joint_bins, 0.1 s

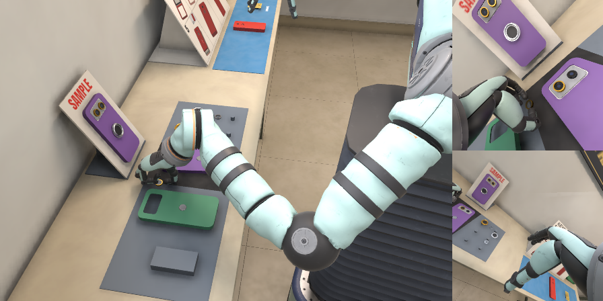R joints 122 52 -82 127 -132 102 -109, 407 -34 272, 0 0 -100, 100 0 0, 81, tips 13 -10 103, 18 89 104, 3 89 105. L joints 32 45 -22 101 51 -94 79, 550 309 -3, 0 0 -100, -95 -31 1, 13, tips 14 -21 90, 14 -57 91, 5 -37 62. Torso joints 230. Camera 209 797 660, 25 -67 -70, -94 -35 0

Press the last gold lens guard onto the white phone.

128 128 128 128 128 128 128 255 128 128 128 128 128 128 128 128 128 128 128 128 128 128 128 128 36 128 126 128 128 130 128 128 128 128 128
